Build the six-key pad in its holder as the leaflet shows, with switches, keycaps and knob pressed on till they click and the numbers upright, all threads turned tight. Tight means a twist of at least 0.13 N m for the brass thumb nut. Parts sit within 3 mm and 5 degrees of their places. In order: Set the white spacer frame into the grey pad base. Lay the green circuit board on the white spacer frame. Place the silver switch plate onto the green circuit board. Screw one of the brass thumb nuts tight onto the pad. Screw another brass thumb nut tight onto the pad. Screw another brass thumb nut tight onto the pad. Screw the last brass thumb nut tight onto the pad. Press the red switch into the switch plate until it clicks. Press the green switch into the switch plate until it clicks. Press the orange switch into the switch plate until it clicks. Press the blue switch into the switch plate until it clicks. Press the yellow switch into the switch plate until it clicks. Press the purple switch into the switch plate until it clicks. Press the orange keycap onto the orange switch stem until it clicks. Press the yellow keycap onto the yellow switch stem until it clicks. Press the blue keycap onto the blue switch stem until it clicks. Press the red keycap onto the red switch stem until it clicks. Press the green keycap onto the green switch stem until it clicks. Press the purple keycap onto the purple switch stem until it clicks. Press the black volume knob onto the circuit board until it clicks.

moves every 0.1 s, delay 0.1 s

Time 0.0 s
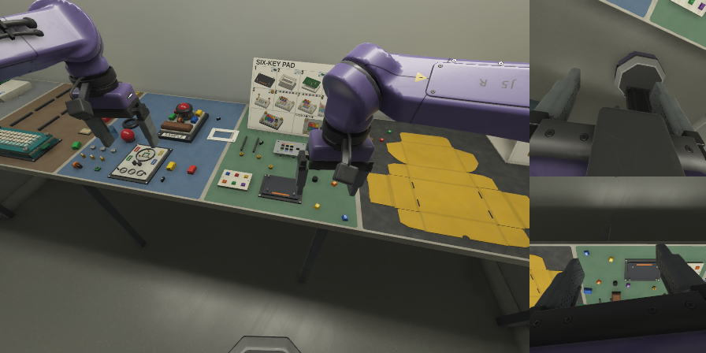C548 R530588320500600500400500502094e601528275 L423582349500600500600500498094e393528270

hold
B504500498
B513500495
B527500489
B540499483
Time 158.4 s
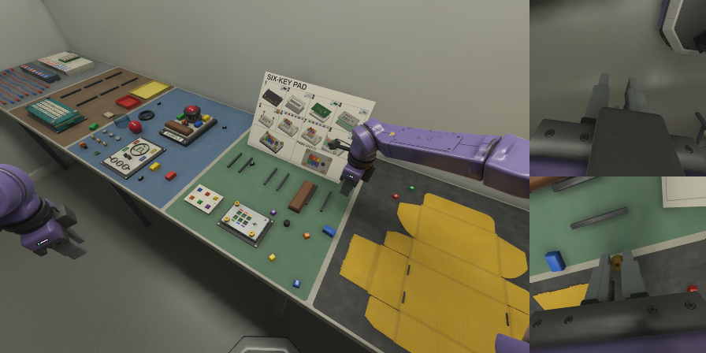C548 R560641358500600501544499590015e601554292 L391624304500600500563500422024e369593226

R436500481499431500500
R436500481499430500500
R436500481499430500500
R436500481500430501500
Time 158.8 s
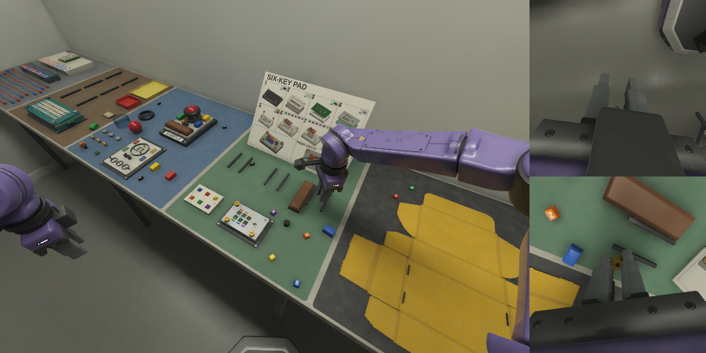C548 R540641352501600500469500595015e593553296 L391624304500600500563500422024e369593226

R437500481500431501500
R440500482500431500500
R443501483500431500500
R449502485500431500500
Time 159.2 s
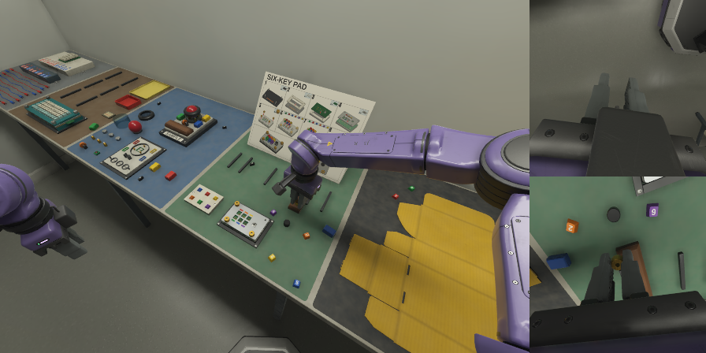C548 R520641346500600501412500548015e582553301 L391624304500600500563500422024e369593226

R454504486500433500500
R459505488500444500500
R463508489500458500500
R468511491500475500500
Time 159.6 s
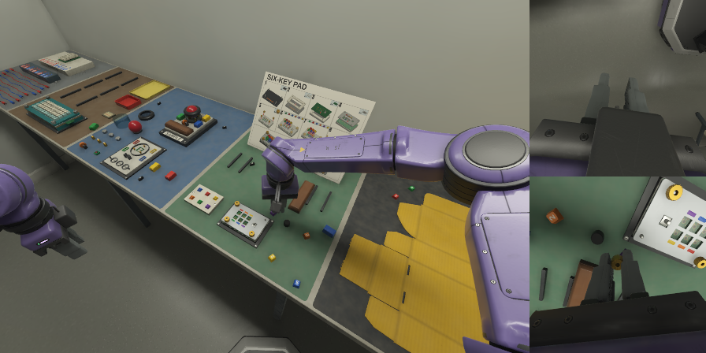C548 R506642342500600500401500485015e573554304 L391624304500600500563500422024e369593226

R475514492
R484512495
R492508497
R498503499500500501500
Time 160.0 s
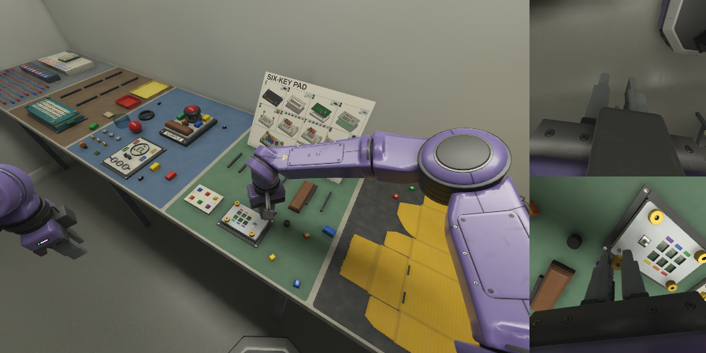C548 R500646341500600500403501475015e568557305 L391624304500600500563500422024e369593226

hold
hold
R500500500
R500501500
R500506500
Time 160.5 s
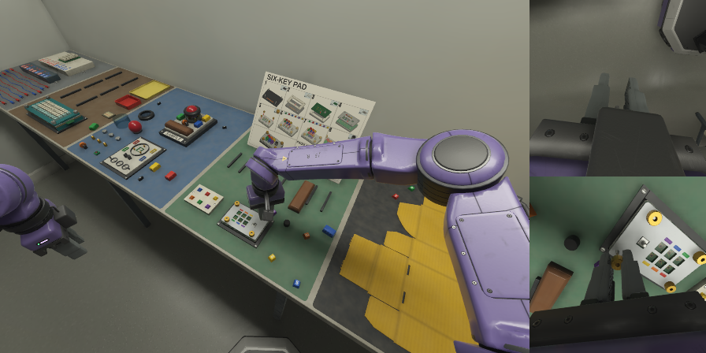C548 R500646340500600500403500475015e568557305 L391624304500600500563500422024e369593226

R500512499
R501516499
R501515500
R500511500
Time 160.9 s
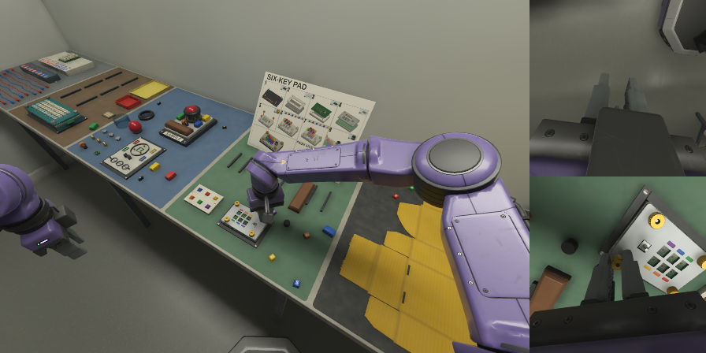C548 R500650340500600500403500475015e567559305 L391624304500600500563500422024e369593226

hold
hold
R500501500
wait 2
R500501500500523500500e497498500
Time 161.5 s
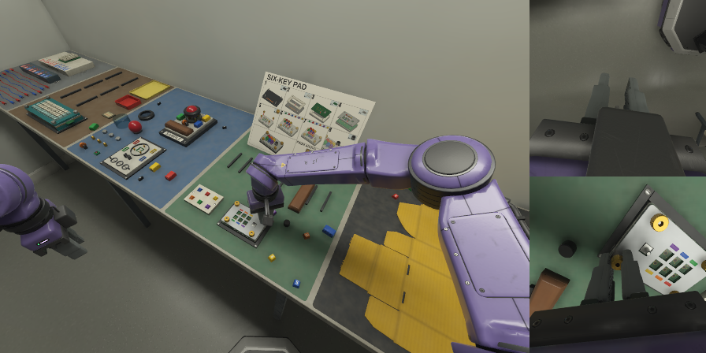C548 R500652340500600500403500475015e567560306 L391624304500600500563500422024e369593226

R500500500500546500500
R500500500500565500500
R500500500500573500500
R500500500500576500500
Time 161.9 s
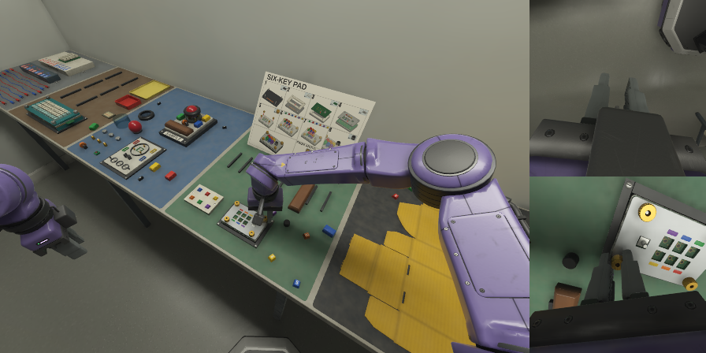C548 R500652340500600500401500512015e567560306 L391624304500600500563500422024e369593226

R500500500500577500500
R500500500500577500500
R500500500500577500500
R500500500500577500500
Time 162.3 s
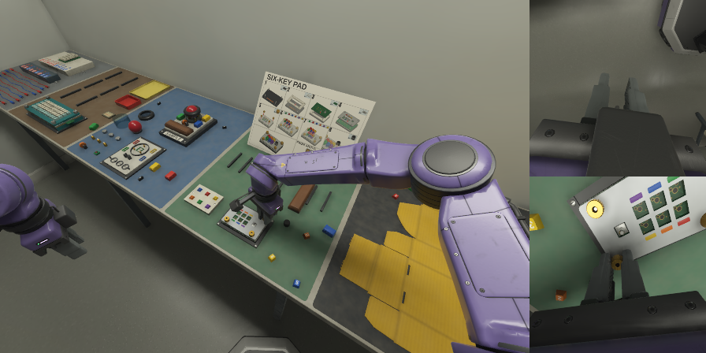C548 R500652340500600500441500581015e567560306 L391624304500600500563500422024e369593226

R500500500500577500500e499500500
R500500500500576500500
R500500500500576500500
R500500500500576500500
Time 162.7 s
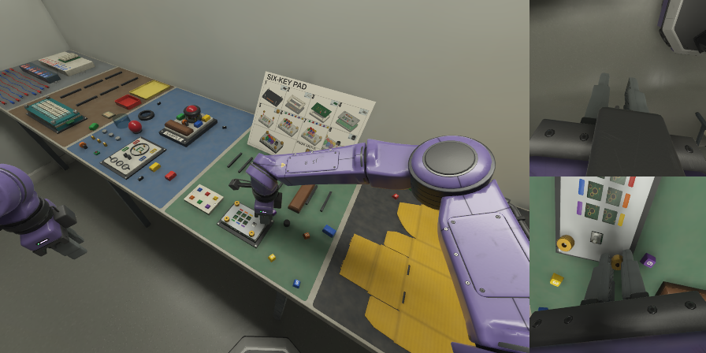C548 R500652340500600500521500598015e567560306 L391624304500600500563500422024e369593226

R500500500500577500500
R500500500500577500500
R500500500500577500500
R500500500500577500500e500500500
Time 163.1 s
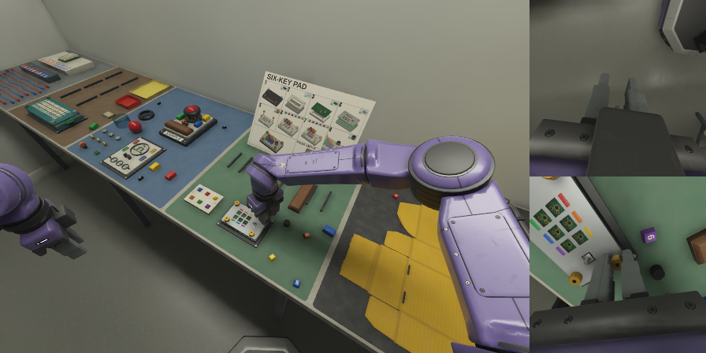C548 R500651340500600500591500541015e567561306 L391624304500600500563500422024e369593226

R500500500500577500500
R500500500500577500500
R500500500500577500500
R500500500500577500500
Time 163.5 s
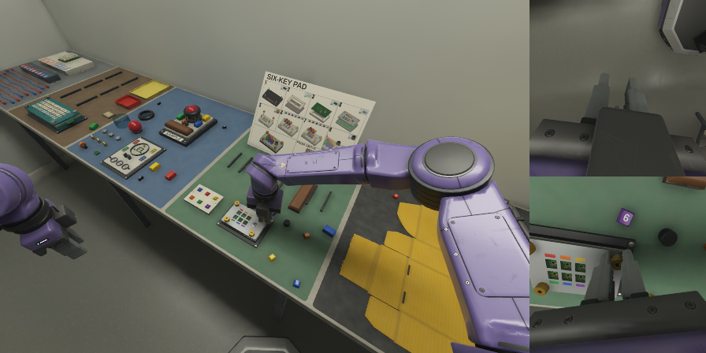C548 R500652340500600500591500460015e568561306 L391624304500600500563500422024e369593226

R500500500500577500500
R500500500500576500500
R500500500500576500500
R500500500500577500500
